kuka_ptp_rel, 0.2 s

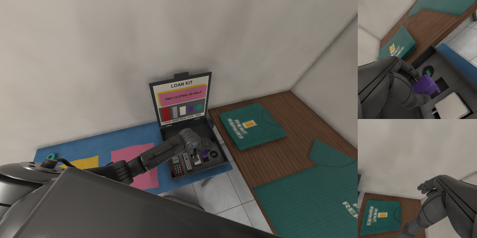R joints -25 147 55 74 117 -80 31, 530 -220 731, 0 0 -100, 100 0 0, 81, tips 13 -10 103, 18 89 104, 3 90 105, -11 90 102, -24 88 86. L joints 13 13 -46 96 25 -60 -12, 415 -34 80, 0 1 -100, -55 83 1, 25, tips 13 -18 104, 18 -56 106, 3 -56 105, -11 -55 102, -23 -51 92. Torso joints 865. Base. Head 16 54. Camera 123 18 744, 56 16 -81, 28 -96 0

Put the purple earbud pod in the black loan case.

R: PTP_REL {A1 0.02, A2 -0.08, A3 -0.01, A4 0.06, A5 -0.01, A6 0.01, A7 -0.01}
L: PTP_REL {A1 1.26, A2 -0.48, A3 -2.31, A4 -4.58, A5 1.10, A6 3.89, A7 -0.69}
L: GRIP(9.9)
